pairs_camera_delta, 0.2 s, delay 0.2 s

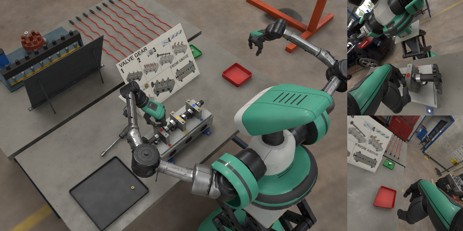R 385 -313 1679, 2 61 79, -43 -71 56, 22, tips 15 21 124, 16 72 125, 6 44 74, -10 40 66, -21 39 60. L -74 45 1539, 2 61 79, -97 -18 16, 0, tips 18 -35 105, 19 -56 107, 6 -44 71, -10 -40 63, -21 -39 56. Base. Camera 1404, -2 -61 -80

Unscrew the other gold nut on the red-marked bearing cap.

R: position x=+0 y=+0 z=+0 thumb thumb_x=+0 thumb_y=+0 thumb_z=+0 index index_x=+0 index_y=+0 index_z=+0 middle middle_x=+0 middle_y=+0 middle_z=+0 ring ring_x=+0 ring_y=+0 ring_z=+0 little little_x=+0 little_y=+0 little_z=+0 | L: position x=-3 y=+0 z=-1 rotation rx=-1.1 ry=-29.4 rz=-37.9 thumb thumb_x=+1 thumb_y=-6 thumb_z=-3 index index_x=+2 index_y=+8 index_z=-4 middle middle_x=+0 middle_y=+0 middle_z=-4 ring ring_x=+0 ring_y=+0 ring_z=-4 little little_x=+0 little_y=+0 little_z=-3 | base forward=+0 left=+0 turn_left=+0.0
